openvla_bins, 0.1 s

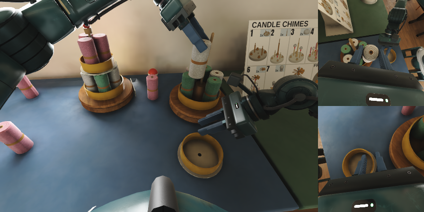R 128 59 410, -69 42 59, 20 -67 71, 26. L 114 -164 370, 67 67 31, -32 65 -69, 45. Base. Head 1 43. Camera 392, 0 -73 -68

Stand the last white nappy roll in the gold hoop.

128 128 128 128 128 128 61 131 128 130 128 129 128 94 128 128 128 128 128
